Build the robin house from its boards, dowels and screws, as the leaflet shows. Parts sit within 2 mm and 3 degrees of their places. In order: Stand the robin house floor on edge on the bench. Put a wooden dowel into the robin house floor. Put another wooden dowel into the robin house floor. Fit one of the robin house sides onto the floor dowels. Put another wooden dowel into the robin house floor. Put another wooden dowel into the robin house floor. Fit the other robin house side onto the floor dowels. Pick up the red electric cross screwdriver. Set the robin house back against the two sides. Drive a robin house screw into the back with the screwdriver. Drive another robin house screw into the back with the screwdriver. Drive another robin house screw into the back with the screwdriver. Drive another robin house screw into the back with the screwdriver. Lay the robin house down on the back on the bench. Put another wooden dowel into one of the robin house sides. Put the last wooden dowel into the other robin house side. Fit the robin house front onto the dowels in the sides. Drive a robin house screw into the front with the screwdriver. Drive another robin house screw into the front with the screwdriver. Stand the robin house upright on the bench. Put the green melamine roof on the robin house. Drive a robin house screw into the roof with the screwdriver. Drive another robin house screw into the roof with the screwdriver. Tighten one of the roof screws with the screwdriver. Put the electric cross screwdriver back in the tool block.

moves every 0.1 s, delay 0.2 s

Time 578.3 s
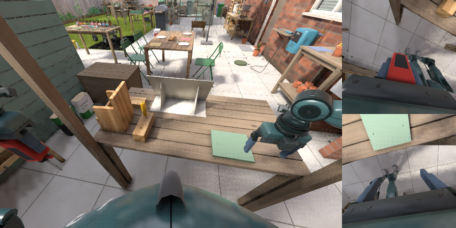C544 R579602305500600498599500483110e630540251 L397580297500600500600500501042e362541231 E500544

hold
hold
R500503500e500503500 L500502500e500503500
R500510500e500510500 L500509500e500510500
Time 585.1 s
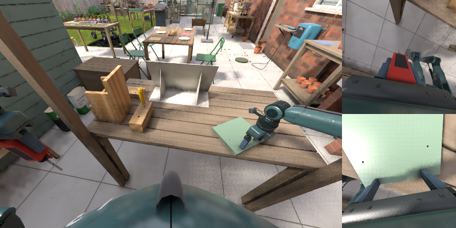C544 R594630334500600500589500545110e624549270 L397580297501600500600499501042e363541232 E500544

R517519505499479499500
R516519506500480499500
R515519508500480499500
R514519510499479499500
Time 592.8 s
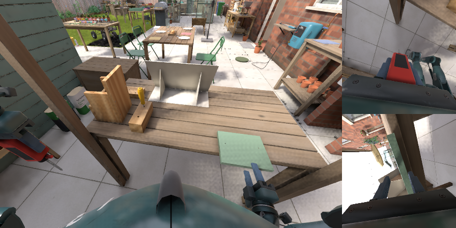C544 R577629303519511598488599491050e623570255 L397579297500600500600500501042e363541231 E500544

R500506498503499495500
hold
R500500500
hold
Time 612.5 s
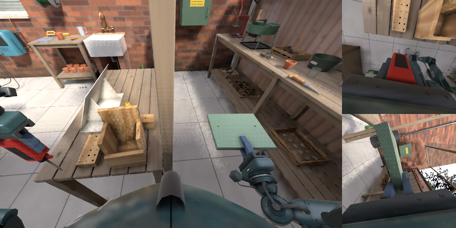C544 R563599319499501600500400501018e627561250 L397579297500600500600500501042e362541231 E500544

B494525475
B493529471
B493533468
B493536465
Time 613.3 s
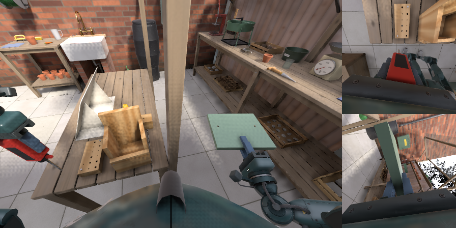C544 R564599319499501600500400501018e628561250 L397579297500600500600500501042e363541231 E500544

B493534467
B493531469
B494527473
B495522478
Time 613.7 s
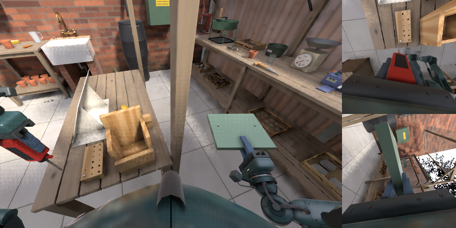C544 R564599319499501600500400501018e628561250 L397579297500600500600500501042e363541231 E500544

B496517483
B497512488
B499506494
B498504496
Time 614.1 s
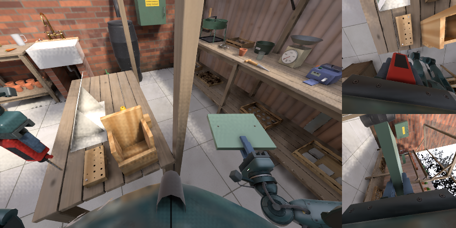C544 R564599319499501600500400501018e628561250 L397579297501600500600499501042e363541231 E500544

B494506492
B487513483
B481521475
B476528467
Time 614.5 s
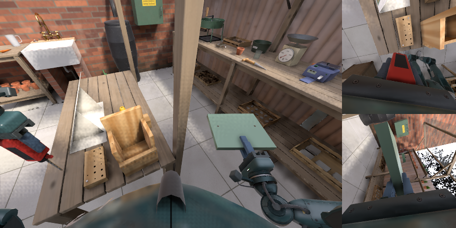C544 R563599319499501600500400501018e627561249 L397579297500600500600500501042e362541231 E500544

B472532462
B469535458
B468536457
B468537456
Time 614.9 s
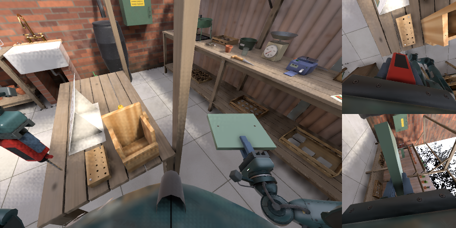C544 R564599319499501600500400501018e627561250 L397579297500600500600500501042e362541231 E500544

B470535459
B473531463
B476527467
B481521473
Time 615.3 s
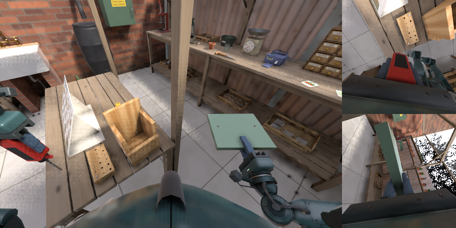C544 R564599319499501600500400501018e628561250 L397579297500600500600500501042e363541231 E500544

B487514482
B493507491
hold
hold
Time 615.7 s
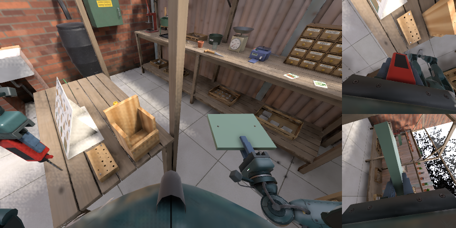C544 R564599319499501600500400501018e628561250 L397579297501600500600499501042e363541231 E500544

hold
hold
hold
L500502506499501501500
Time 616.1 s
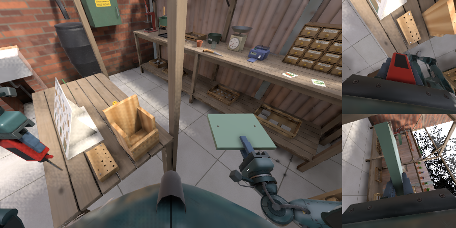C544 R564599319499501600500400501018e627561250 L397579297500600500600500501042e362541231 E500544

L501505514498502502500
L502510525496503502500
L502515535496504503500
L503519546
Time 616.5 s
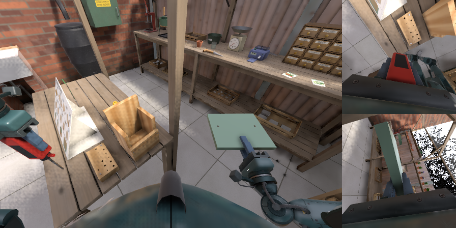C544 R564599319499501600500400501018e628561250 L397581300499600498600501499042e362539235 E500544

L503521551499502502500
L504521553501500500500
L504521552503499499500e514496541
L504521550504497498500e515498537
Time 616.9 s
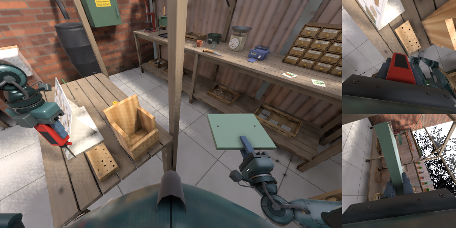C544 R564599319499501600500400501018e628561250 L398588318496600494600504495042e365535254 E500544

L504521547504497498500e516500534
L503521536504497498500
L502518523503498498500
L501513511
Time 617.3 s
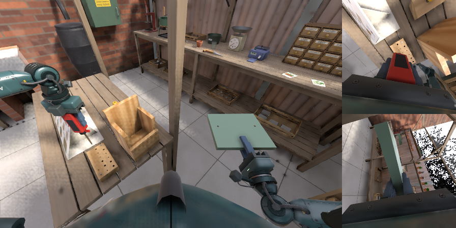C544 R564599319499501600500400501018e628561250 L400598339499600497600501498042e371534271 E500544

L501508505501499500500
L500503501
hold
hold
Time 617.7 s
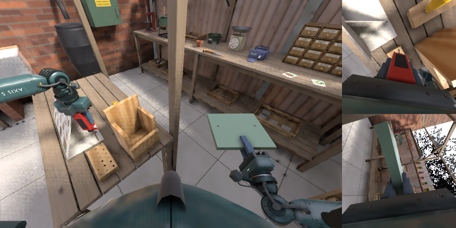C544 R564599319499501600500400501018e628560250 L401604345500600500600500500042e374536275 E500544

hold
hold
L501500498
L501502496
L502505493
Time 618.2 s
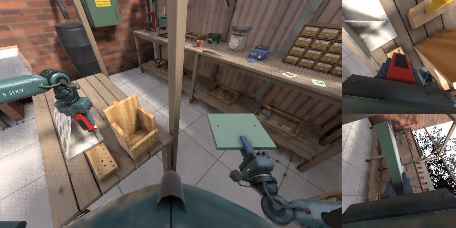C544 R564599319499501600500400501018e628560250 L401605345500600500600500501042e374536275 E500544

L502506493
L502505495
L501503497
hold
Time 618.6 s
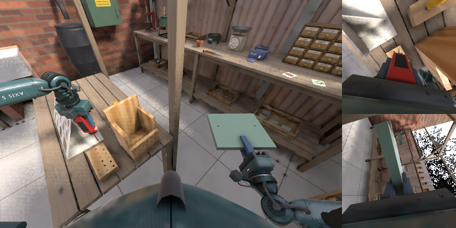C544 R564599319499501600500400501018e628560250 L402607343500600500600500501042e373537274 E500544

L500500499
hold
hold
hold
L501501500
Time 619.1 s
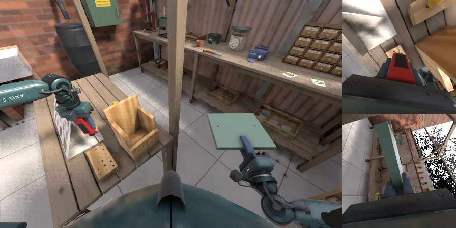C544 R564599319499501600500400501018e628560250 L402608342500600500600500501042e373537274 E500544

L501503500
L500505500
L499505499
L500504499
hold
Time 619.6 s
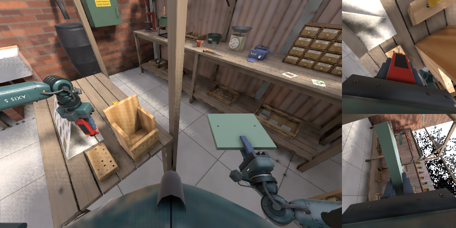C544 R564599319499501600500400501018e628560250 L402609343500600500600500501042e373538274 E500544

L499503499
L499501500
hold
hold
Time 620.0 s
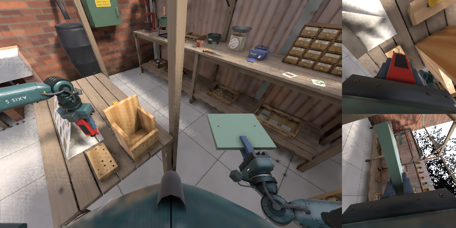C544 R564599319499501600500400501018e627561250 L402610343500600500600500501042e373538274 E500544

R500499500
R499499500
R493499500501498501500 L500499499
R485499499500495502500 L500497499
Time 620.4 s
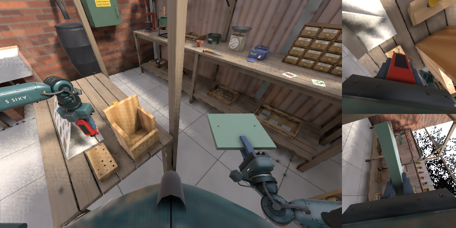C544 R564599319499501600500400501018e627561250 L402610343500600500600500501042e373538274 E500544

R471499498499491504500 L500496500
R458499498499487505500 L500494500
R448499497499483506500 L500492500
R444499497499481505500e490514517 L500490500
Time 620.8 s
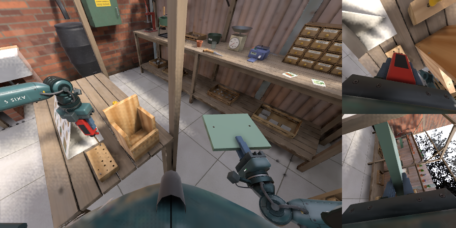C544 R557599319492502600503400503018e627562251 L402609342500600500600500501042e373538274 E500544

R440499496500479504500e488514521 L500489500
R439499495501478502500 L500488500
R438499494503477500500 L500486500
R441499494504478498500 L500484500
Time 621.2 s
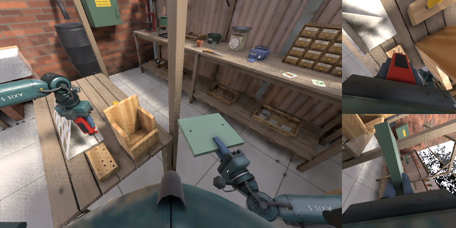C544 R534599318465503594509401506018e622569258 L402606342500600500600500501042e373537274 E500544

R446499495505479497500e482510525 L500483500
R454498495506482497500e483506525 L500484500
R465498496505486497500e486504520 L500484500
R479499497503491498500 L502482498
